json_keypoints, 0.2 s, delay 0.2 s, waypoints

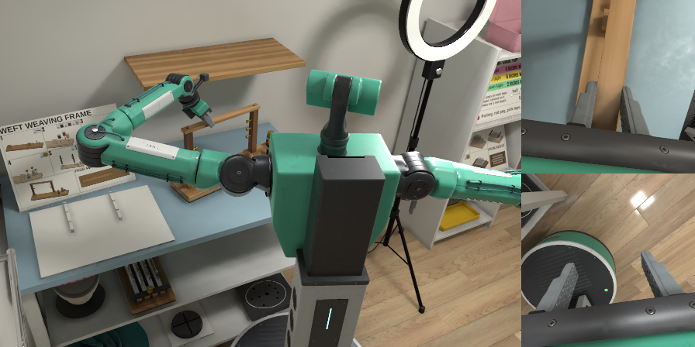R 336 -372 7, 0 0 -100, -16 -99 0, 76. L 511 340 274, 32 -44 -84, -81 -58 0, 27. Base. Camera -1032 308 1151, 81 -9 -58, -7 -100 5
{"right": {"points": [335.8, -371.9, 126.5, 344.0, -324.8, 6.5, 328.3, -419.4, 6.5]}, "left": {"points": [472.8, 393.0, 375.0, 492.1, 326.5, 274.2, 530.4, 354.1, 274.4]}, "base": [0.0, 0.0, 0.000]}

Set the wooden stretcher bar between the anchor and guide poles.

{"right": {"points": [335.9, -372.2, 126.5, 344.1, -324.9, 6.5, 327.9, -419.5, 6.5]}, "left": {"points": [473.2, 392.4, 367.6, 502.7, 333.5, 266.8, 519.0, 345.0, 266.8]}, "base": [-0.3, -0.5, -0.001]}
